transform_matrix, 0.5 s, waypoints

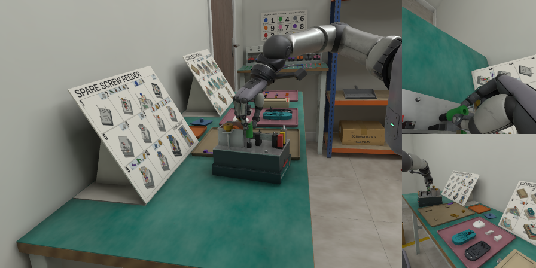R 415 -84 136, 3 2 -100, 68 74 3, 5, tips 13 26 104, 13 50 106, 5 38 55, -8 35 50. Base. Camera 311 701 369, 27 -91 -30, -96 -26 -6
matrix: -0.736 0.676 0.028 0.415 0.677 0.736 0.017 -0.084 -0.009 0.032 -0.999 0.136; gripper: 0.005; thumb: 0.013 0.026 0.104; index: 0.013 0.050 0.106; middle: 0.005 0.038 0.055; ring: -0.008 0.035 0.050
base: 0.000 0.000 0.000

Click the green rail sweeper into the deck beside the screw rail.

matrix: -0.738 0.674 0.027 0.414 0.675 0.738 0.015 -0.085 -0.009 0.029 -1.000 0.135; gripper: 0.000; thumb: 0.014 0.033 0.102; index: 0.014 0.042 0.104; middle: 0.005 0.037 0.056; ring: -0.008 0.034 0.050
